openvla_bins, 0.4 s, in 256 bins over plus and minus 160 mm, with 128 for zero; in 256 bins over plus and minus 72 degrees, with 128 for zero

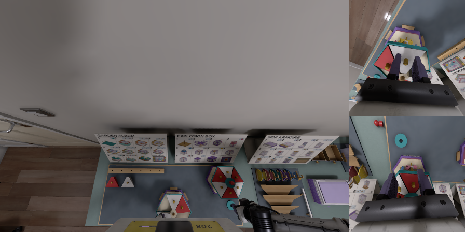R 337 465 656, 0 36 93, -97 23 -9, 48. L -60 536 648, 4 35 94, -49 -81 32, 28. Base. Head 0 69. Camera 995, 0 -36 -93

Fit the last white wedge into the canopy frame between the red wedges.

128 128 128 128 128 128 129 88 101 112 128 127 128 87 128 128 128 128 128
